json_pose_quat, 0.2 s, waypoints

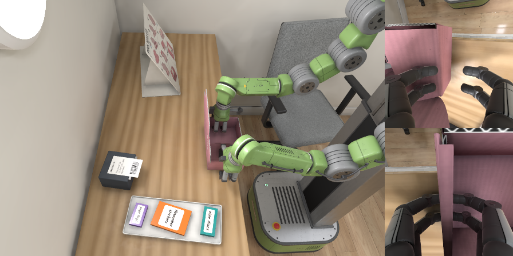R 516 -159 -2, 4 0 -100, 1 100 0, 4, tips 19 -11 129, 18 9 128, -18 9 129, -18 -12 130. L 521 80 64, 9 -34 -94, 4 94 -34, 41, tips 18 31 131, 18 -26 129, -18 -31 131, -18 31 131. Base. Camera 722 608 976, -7 -61 -79, -100 5 5
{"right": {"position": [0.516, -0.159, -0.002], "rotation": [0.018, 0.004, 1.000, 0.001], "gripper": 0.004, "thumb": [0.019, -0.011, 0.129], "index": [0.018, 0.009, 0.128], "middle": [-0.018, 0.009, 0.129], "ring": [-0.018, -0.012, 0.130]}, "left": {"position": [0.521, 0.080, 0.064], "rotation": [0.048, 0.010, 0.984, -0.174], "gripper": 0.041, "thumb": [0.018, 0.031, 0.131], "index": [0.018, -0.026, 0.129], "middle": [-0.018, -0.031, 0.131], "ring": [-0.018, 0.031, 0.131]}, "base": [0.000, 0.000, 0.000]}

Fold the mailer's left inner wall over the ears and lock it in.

{"right": {"position": [0.515, -0.158, -0.005], "rotation": [0.017, 0.003, 1.000, 0.000], "gripper": 0.000, "thumb": [0.019, 0.002, 0.119], "index": [0.018, -0.009, 0.118], "middle": [-0.018, -0.011, 0.116], "ring": [-0.018, 0.012, 0.112]}, "left": {"position": [0.519, 0.050, 0.056], "rotation": [0.049, 0.010, 0.983, -0.174], "gripper": 0.046, "thumb": [0.018, 0.031, 0.130], "index": [0.018, -0.032, 0.131]}}
